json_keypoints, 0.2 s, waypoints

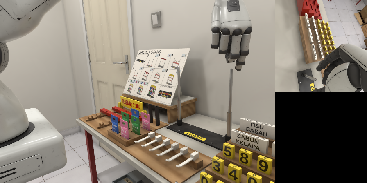R 745 -161 317, 30 29 -91, -65 -63 -42, 40, tips 21 29 180, 33 109 183, 8 72 163, -14 57 94, -31 55 85. Base. Camera 89 -515 376, 57 79 -22, 80 -60 -7
{"arm": {"points": [708.5, -196.5, 426.0, 764.6, -142.4, 329.9, 725.5, -180.2, 304.6], "thumb": [20.5, 29.0, 180.3], "index": [32.7, 109.0, 182.8], "middle": [7.6, 71.7, 162.8], "ring": [-14.1, 57.2, 93.7], "little": [-30.5, 55.2, 84.5]}, "base": [0.0, 0.0, 0.000]}

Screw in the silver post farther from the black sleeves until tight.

{"arm": {"points": [708.6, -196.4, 425.9, 782.1, -125.7, 341.1, 708.4, -196.8, 293.3], "thumb": [21.5, -13.0, 176.3], "index": [22.7, 148.0, 176.8], "middle": [8.6, 62.7, 109.8], "ring": [-14.4, 57.0, 92.9], "little": [-29.6, 55.2, 84.2]}}
